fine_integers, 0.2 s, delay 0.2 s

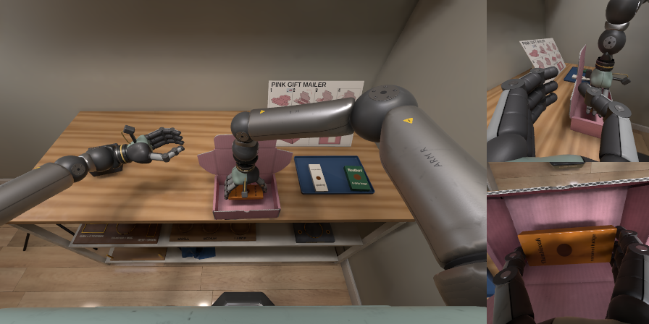R 518 -8 77, 0 -1 -100, -4 100 -1, 125, tips 0 -72 145, 23 71 147, 0 71 147, -23 71 147. L 587 213 256, 29 -96 0, -96 -29 -1, 30, tips 0 25 145, 23 -23 147, 0 -23 147, -23 -23 147. Base. Camera 132 2 725, 63 0 -78, 0 -100 0
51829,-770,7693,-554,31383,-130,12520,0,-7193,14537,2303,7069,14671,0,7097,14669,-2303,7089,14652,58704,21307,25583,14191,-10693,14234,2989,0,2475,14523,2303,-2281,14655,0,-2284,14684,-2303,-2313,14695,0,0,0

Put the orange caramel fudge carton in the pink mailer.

51955,-751,2486,-565,31355,-108,11042,0,-6494,14837,2303,6548,14840,0,6549,14848,-2303,6683,14784,58706,21280,25595,14190,-10700,14232,3053,0,2512,14505,2303,-2288,14650,0,-2341,14678,-2303,-2322,14690,-1,6,-5
